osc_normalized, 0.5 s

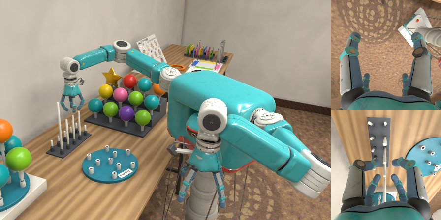R 430 -538 953, 0 0 -100, 22 98 0, 40, tips 0 -27 123, 27 0 123, 0 27 123, -27 0 123. L 439 331 1083, 0 0 -100, 0 -100 0, 126, tips 0 73 123, 73 0 123, 0 -73 123, -73 0 123. Base. Camera 935 734 1602, -59 -68 -43, -78 62 7

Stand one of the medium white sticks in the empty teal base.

[0.010, 0.004, -0.095, 0.000, 0.000, 0.000, 0.51, 0.000, 0.034, 0.003, -0.033, 0.000, -0.001, 0.000, -0.028, -0.001, 0.033, 0.000, -0.001, 0.000, 0.000, 0.000, 0.000, 0.000, 0.000, -1.00, 0.000, 0.000, 0.000, 0.000, 0.000, 0.000, 0.000, 0.000, 0.000, 0.000, 0.000, 0.000, 0.000, 0.000, 0.000]
